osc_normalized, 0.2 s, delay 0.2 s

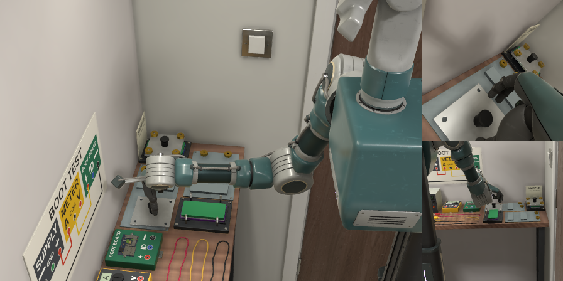R 513 -309 38, 1 -1 -100, 30 -95 1, 63, tips 15 7 124, 24 86 125, 6 86 125, -10 40 66, -21 39 60. Base. Camera 290 770 1108, 4 -78 -62, -100 -5 0

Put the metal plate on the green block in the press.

[-0.002, 0.000, -0.043, 0.000, 0.000, 0.000, -0.32, 0.000, 0.000, 0.000, 0.000, 0.000, 0.000, 0.000, 0.000, 0.000, 0.000, 0.000, 0.000, 0.000, 0.000, 0.000, 0.000, 0.000, 0.000]
